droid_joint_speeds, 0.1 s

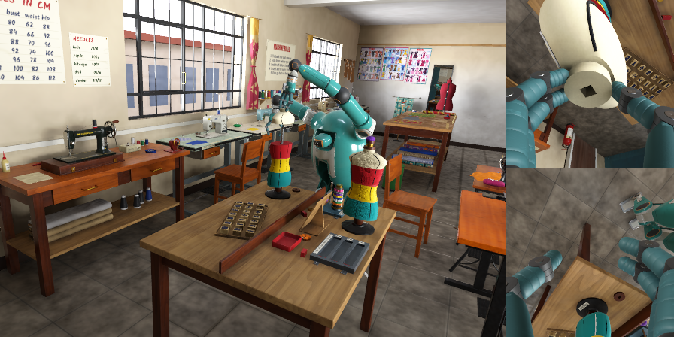R joints 111 108 -82 135 114 -90 -100, 295 -331 1071, 1 0 -100, -86 51 -1, 59, tips 0 -39 146, 12 38 146, -12 38 147. L joints 134 36 -79 46 112 -106 -61, 542 59 1297, 16 -7 -98, 26 97 -3, 40, tips 0 29 145, 12 -29 147, -12 -29 147. Torso joints 472. Base. Camera 1797 1561 1492, -55 -79 -27, -82 56 5

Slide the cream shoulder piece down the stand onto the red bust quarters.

[0.00, 0.00, 0.00, 0.00, 0.00, 0.00, 0.00, 0.52, 0.000, 0.000, 0.000, 0.000, 0.000, 0.000, 0.000, 0.000, 0.000, -0.05, 0.04, 0.01, 0.11, -0.01, 0.05, 0.05, 0.80, 0.000, 0.000, 0.000, 0.000, 0.000, 0.000, 0.000, 0.000, 0.000, 0.000, 0.000, 0.000, 0.00]
